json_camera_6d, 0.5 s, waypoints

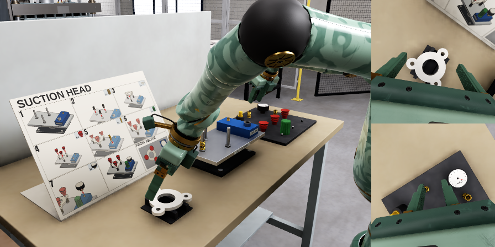R 289 -101 1400, -24 71 66, 85 -18 49, 36. L -57 138 800, -40 80 44, 33 -33 89, 110. Base. Camera 482, 0 -94 -35
{"right": {"position": [0.289, -0.101, 1.400], "rotation": [-0.467, -0.683, 0.562, 0.851, -0.176, 0.494], "gripper": 0.036}, "left": {"position": [-0.057, 0.138, 0.800], "rotation": [-0.857, -0.497, 0.132, 0.327, -0.327, 0.887], "gripper": 0.110}, "base": [0.000, 0.000, 0.000]}

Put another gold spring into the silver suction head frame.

{"right": {"position": [0.248, -0.090, 1.368], "rotation": [-0.468, -0.684, 0.559, 0.851, -0.179, 0.494], "gripper": 0.036}, "left": {"position": [-0.057, 0.138, 0.800], "rotation": [-0.857, -0.497, 0.133, 0.327, -0.327, 0.887], "gripper": 0.110}, "base": [0.000, 0.000, 0.000]}
